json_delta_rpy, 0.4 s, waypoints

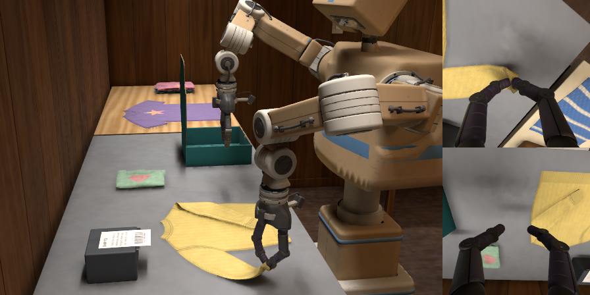R 360 -199 182, 0 0 -100, 0 100 0, 39, tips 0 -28 146, 0 27 146. L 331 296 60, 0 0 -100, -53 85 0, 0, tips 0 0 144, 0 -16 145. Base. Camera 560 1200 628, -13 -94 -32, -99 13 0

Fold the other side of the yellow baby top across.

{"right": {"position": {"x": 0.1, "y": 0.2, "z": -0.1}, "rotation": {"roll": 0.1, "pitch": 0.0, "yaw": 0.0}, "thumb": {"thumb_x": 0.0, "thumb_y": -0.7, "thumb_z": -0.2}, "index": {"index_x": 0.0, "index_y": 0.4, "index_z": 0.0}}, "left": {"position": {"x": -0.1, "y": -28.7, "z": 33.9}, "rotation": {"roll": 0.0, "pitch": 0.3, "yaw": -6.5}, "thumb": {"thumb_x": 0.0, "thumb_y": -22.8, "thumb_z": -15.5}, "index": {"index_x": 0.0, "index_y": 35.7, "index_z": -20.0}}, "base": {"forward": 0.0, "left": 0.1, "turn_left": 0.0}}
